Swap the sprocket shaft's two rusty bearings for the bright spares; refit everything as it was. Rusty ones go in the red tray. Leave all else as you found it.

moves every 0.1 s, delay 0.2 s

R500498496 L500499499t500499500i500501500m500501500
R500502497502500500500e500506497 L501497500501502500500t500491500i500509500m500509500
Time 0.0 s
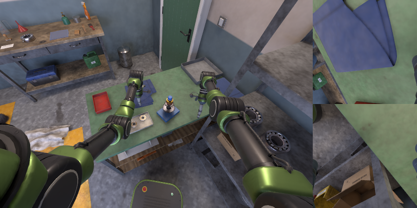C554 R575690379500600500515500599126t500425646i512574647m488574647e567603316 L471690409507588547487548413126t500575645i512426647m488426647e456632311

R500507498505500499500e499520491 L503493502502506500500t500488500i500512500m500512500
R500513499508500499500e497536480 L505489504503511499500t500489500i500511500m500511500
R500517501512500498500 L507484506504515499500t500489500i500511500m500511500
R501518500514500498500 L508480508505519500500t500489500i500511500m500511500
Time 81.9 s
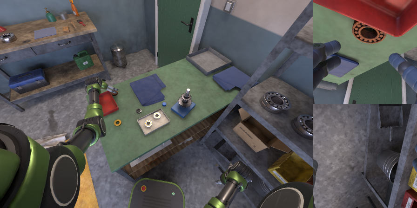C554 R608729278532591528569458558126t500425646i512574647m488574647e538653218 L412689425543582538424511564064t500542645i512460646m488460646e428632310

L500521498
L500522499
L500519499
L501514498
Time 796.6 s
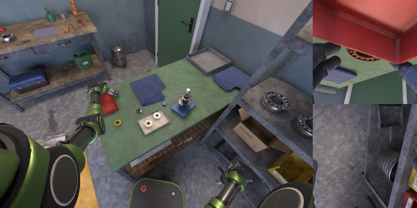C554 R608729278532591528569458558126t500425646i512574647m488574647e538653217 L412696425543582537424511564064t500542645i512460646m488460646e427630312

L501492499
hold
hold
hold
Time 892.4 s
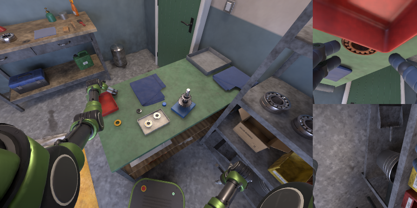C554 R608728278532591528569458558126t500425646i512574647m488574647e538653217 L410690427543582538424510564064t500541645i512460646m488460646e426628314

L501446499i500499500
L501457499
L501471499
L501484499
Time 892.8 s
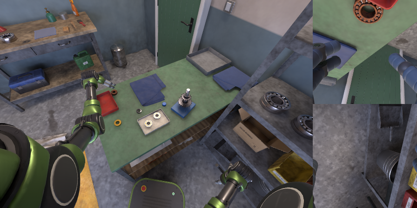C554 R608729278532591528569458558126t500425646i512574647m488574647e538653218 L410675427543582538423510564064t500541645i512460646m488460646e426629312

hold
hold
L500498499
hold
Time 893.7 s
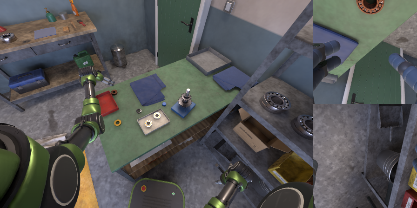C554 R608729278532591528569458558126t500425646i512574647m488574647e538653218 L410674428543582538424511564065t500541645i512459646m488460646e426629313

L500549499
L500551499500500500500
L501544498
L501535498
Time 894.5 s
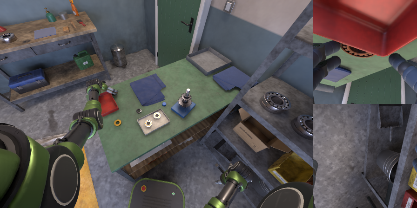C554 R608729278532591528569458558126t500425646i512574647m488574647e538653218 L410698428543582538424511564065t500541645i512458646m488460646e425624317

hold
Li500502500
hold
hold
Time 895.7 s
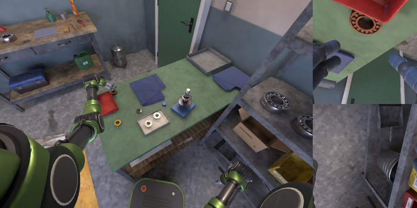C554 R608729278532591528569458558126t500425646i512574647m488574647e538653218 L410680428543582538424510564065t500542645i512459647m488460646e426629313

L500478499
hold
hold
hold
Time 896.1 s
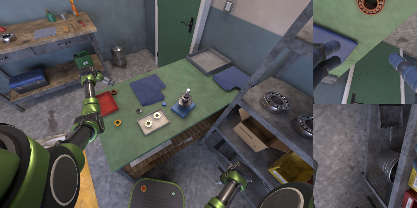C554 R608729278532591528569458558126t500425646i512574647m488574647e538653218 L410671428543582538424511564065t500541646i512459646m488460646e426628313

hold
L500507500
L499516501
L499530501
L499541500
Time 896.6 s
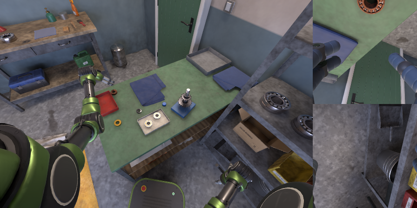C554 R608729278532591528569458558126t500425646i512574647m488574647e538653218 L409673428543582538424511564065t500541646i512459646m488460646e426628313

L500549499
L500550499
L500544499
L500534499
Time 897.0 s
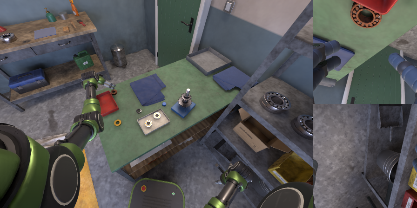C554 R608729278532591528569458558126t500425646i512574647m488574647e538653218 L409688428544582537424511564065t500541646i512459646m488460646e425626315

L501524498
L501516498
L501509498
hold
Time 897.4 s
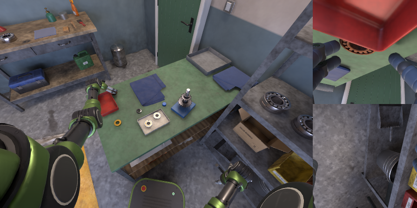C554 R608729278532591528569458558126t500425646i512574647m488574647e538653217 L409697428543582538424511564065t500541646i512459646m488460646e424623318

hold
hold
hold
L501491499t500501499
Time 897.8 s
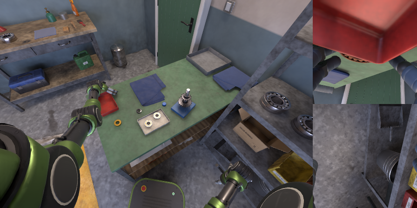C554 R608729278532591528569458558126t500425646i512574647m488574647e538653218 L409699428543582538424511564065t500541646i512459646m488460646e424622318

L501480499
L500463499
L500450498
L500443498
L501442498
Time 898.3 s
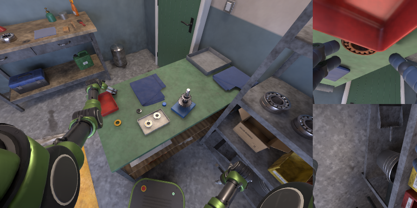C554 R608728278532591528569458558126t500425646i512574647m488574647e538653217 L409690428543582538424511564065t500542645i512459646m488460646e425626315

L501451499
L501463499
L501478499
hold
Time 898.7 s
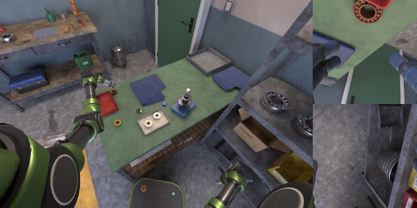C554 R608729278532591528569458558126t500425646i512574647m488574647e538653218 L409673428543582538424511564065t500542645i512459646m488460646e426628314

hold
hold
hold
L500507500
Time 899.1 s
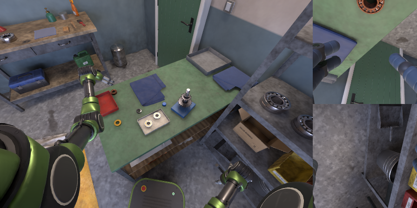C554 R608729278532591528569458558126t500425646i512574647m488574647e538653218 L409671428543582538424511564065t500542645i512459646m488460646e426628314

L499516500
L499530500
L499541500
L500549499
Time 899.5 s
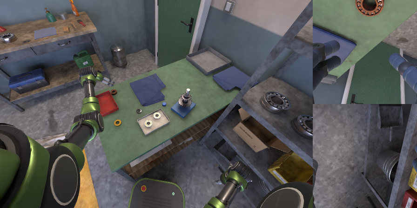C554 R608729278532591528569458558126t500425646i512574647m488574647e538653218 L409675429543582538424511564065t500542645i512459646m488460646e425627314

L501550499
L501544498
L501535498
L500524499
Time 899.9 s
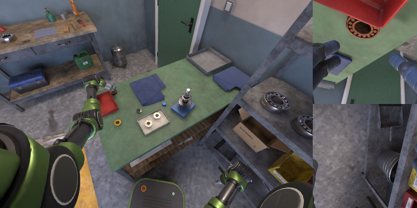C554 R608729278532591528569458558126t500425646i512574647m488574647e538653217 L409692429544582538424511564065t500542645i512459646m488460646e425625316

L500516498
L500508498
hold
L501500499
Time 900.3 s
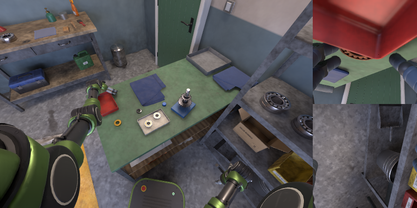C554 R608729278532591528569458558126t500425646i512574647m488574647e538653218 L409699429543582538424511564066t500542645i512458646m488460646e424621319

L501499499
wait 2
L501490499t500500501
L501479499
L500463499
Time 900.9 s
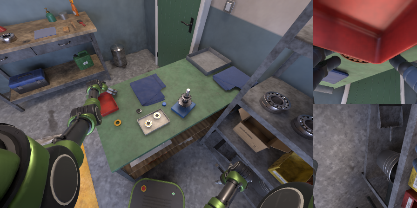C554 R608729278532591528569458558126t500425646i512574647m488574647e538653217 L409698429543582538424511564066t500542645i512459646m488460646e424621319

L500450499
L500443498
L501442499
L501452498
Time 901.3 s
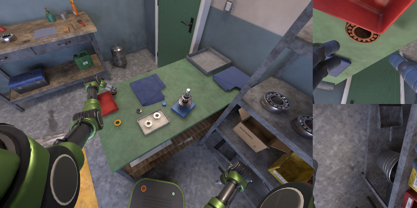C554 R608728278532591528569458558126t500425646i512574647m488574647e538653218 L409685429543582538424511564065t500542646i512459646m488460646e425626315

L501463499
L501478499
hold
hold
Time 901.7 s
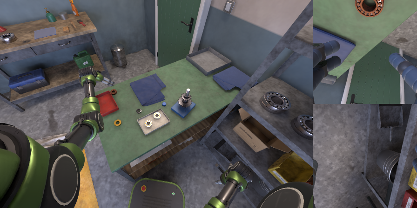C554 R608729278532591528569458558126t500425646i512574647m488574647e538653218 L409672429543582538424511564065t500542646i512459646m488460646e425627314

hold
hold
L500506499
L499516500
L499530500500501500500
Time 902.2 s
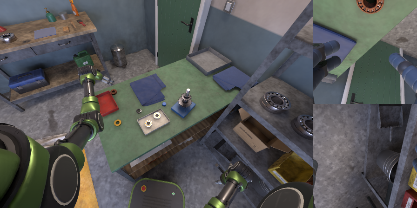C554 R608729278532591528569458558126t500425646i512574647m488574647e538653218 L409671429543582538424511564065t500542646i512459646m488460646e425627314

L499541499
L500548499
L501550498
L501544498
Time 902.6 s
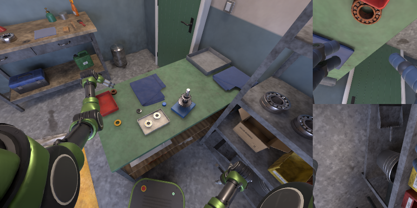C554 R608729278532591528569458558126t500425646i512574647m488574647e538653218 L408683429544582537424511565065t500542646i512459646m488460646e425626315

L501535498
L501524498
L500516498
L500509498
